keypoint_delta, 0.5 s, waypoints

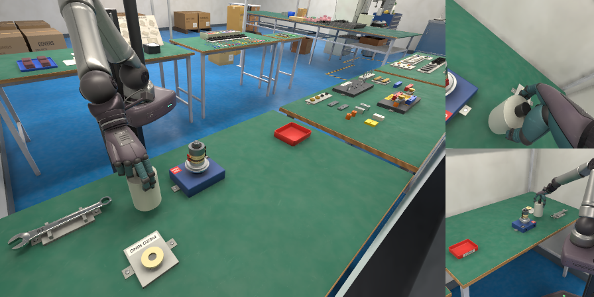R -196 412 442, 0 100 0, 65 0 -76, 67, tips 16 6 125, 25 88 126, 7 87 125, -10 43 56, -22 42 51. Base. Camera 542, 2 58 82, 100 -4 0

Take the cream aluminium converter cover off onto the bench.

R500535501510500486490499510t504558481i497468495m499470492r500500500l500500500
